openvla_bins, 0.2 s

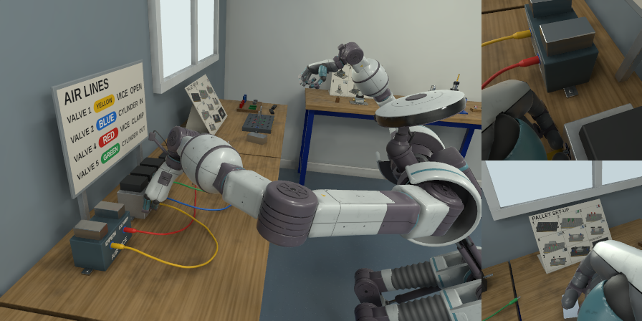R 311 -344 1574, -49 87 -5, -67 -34 66, 8, tips 24 38 133, 26 78 135, 9 55 93. L -300 139 1122, -38 54 75, 19 -75 64, 0, tips 26 -47 133, 27 -76 136, 9 -56 78. Base. Camera 657, 5 -91 -41

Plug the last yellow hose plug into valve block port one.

128 128 128 128 128 128 17 128 128 128 128 128 128 128 128 128 137 131 127 130 118 132 0 128 128 128 128 127 128 128 128 128 128 128 128
